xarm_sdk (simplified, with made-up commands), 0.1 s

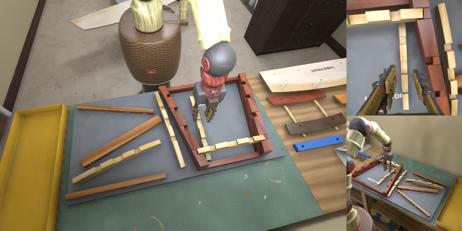R 612 226 111, 0 0 -100, 13 -99 0, 36. Base. Camera 942 99 684, -51 2 -86, 4 100 1
arm.set_servo_cartesian([612.1, 226.2, 111.3, 179.9, 0.1, 7.4])
arm.set_gripper_position(234)
base.move(0.0, 0.0, 0.0)

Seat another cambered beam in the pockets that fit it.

arm.set_servo_cartesian([611.7, 226.7, 106.5, 179.8, 0.2, 7.3])
